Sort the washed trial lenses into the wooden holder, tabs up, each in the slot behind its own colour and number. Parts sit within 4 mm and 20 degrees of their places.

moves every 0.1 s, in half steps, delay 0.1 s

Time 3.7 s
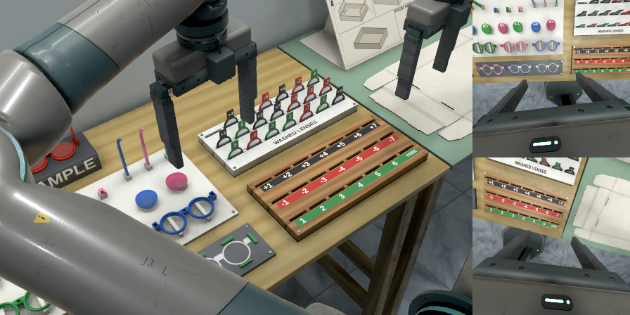C544 R575645450498600501575500566088e657590468 L481628395500600500575501566128e437575324

R399502547523504516460e436486517 L427500434
R383504557529504521460e429486517 L416498423
R377506561531506523478e426488517 L411498419
R375510563531504525500e422496516 L419498422
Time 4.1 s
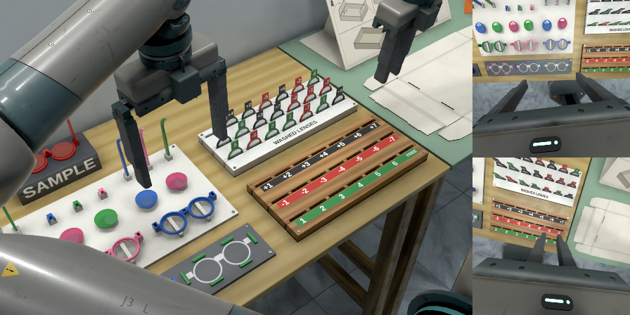C544 R557645459489598515577499564026e646587471 L468628384500600500575500566128e431579310

R374514565531504525500e422500516 L428498433
R376522566531504525500 L445498447
R378528566532506527500 L459500461
R380536564532506527500 L476498475
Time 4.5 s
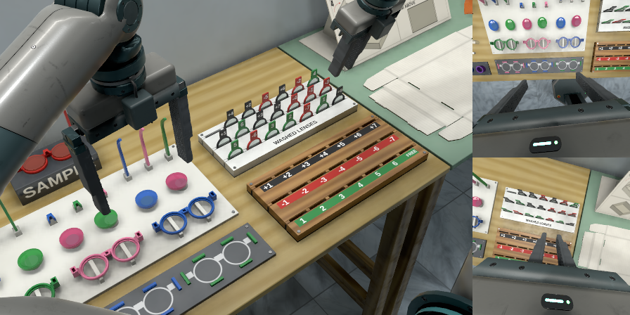C544 R537649470477592531579499562026e634588474 L458628375500600500575500566128e429582298

R384542562532504527500 L489498488
R389552559531504525500
R397562555532504524500
R411566545531504525500e430556510
